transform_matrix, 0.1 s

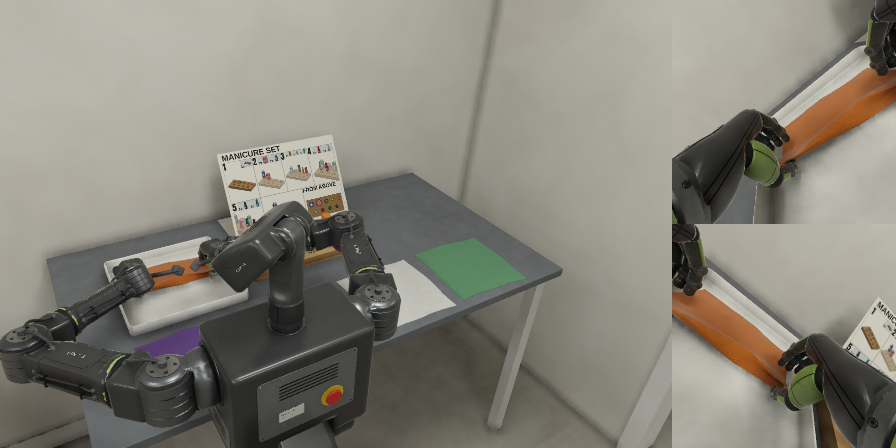R 622 -45 30, 36 3 -93, 93 6 36, 34, tips 15 23 125, 21 71 127, 4 72 127, -14 74 123, -29 75 110. L 624 153 33, 38 -2 -93, -92 6 -38, 34, tips 15 -23 124, 21 -72 125, 4 -72 125, -13 -70 122, -28 -75 110. Base. Camera -646 335 967, 72 -46 -51, -52 -85 5
right matrix: -0.065 0.932 0.358 0.622 0.998 0.059 0.026 -0.045 0.003 0.359 -0.933 0.030; gripper: 0.034; thumb: 0.015 0.023 0.125; index: 0.021 0.071 0.127; middle: 0.004 0.072 0.127; ring: -0.014 0.074 0.123; little: -0.029 0.075 0.110
left matrix: -0.064 -0.924 0.376 0.624 -0.998 0.061 -0.018 0.153 -0.006 -0.377 -0.926 0.033; gripper: 0.034; thumb: 0.015 -0.023 0.124; index: 0.021 -0.072 0.125; middle: 0.004 -0.072 0.125; ring: -0.013 -0.070 0.122; little: -0.028 -0.075 0.110
base: 0.000 0.000 0.000

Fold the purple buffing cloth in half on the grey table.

right matrix: -0.064 0.952 0.301 0.619 0.998 0.061 0.021 -0.045 0.002 0.302 -0.953 0.036; gripper: 0.046; thumb: 0.015 0.016 0.124; index: 0.021 0.077 0.125; middle: 0.004 0.078 0.125; ring: -0.012 0.078 0.121; little: -0.027 0.080 0.109
left matrix: -0.064 -0.945 0.321 0.621 -0.998 0.062 -0.016 0.153 -0.005 -0.321 -0.947 0.039; gripper: 0.046; thumb: 0.015 -0.016 0.124; index: 0.021 -0.078 0.125; middle: 0.004 -0.077 0.125; ring: -0.013 -0.078 0.122; little: -0.027 -0.079 0.110
